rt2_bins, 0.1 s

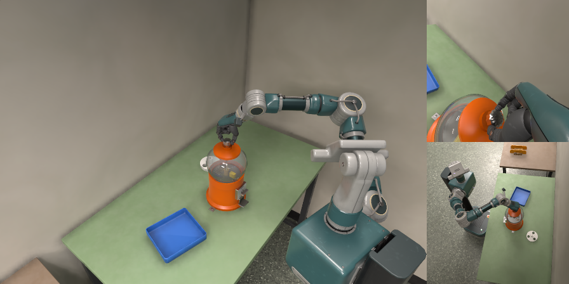R 585 -45 1174, 0 -2 -100, 91 41 -1, 15, tips 15 27 124, 15 68 125, 7 44 64, -10 41 57, -21 41 52. Base. Camera -162 555 1910, 64 -46 -61, -59 -81 -1

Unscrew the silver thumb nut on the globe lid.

0 129 128 128 128 128 166 255 128 128 128 128 128 128 128 128 128 128 128 128 128 128 128 128 128 128
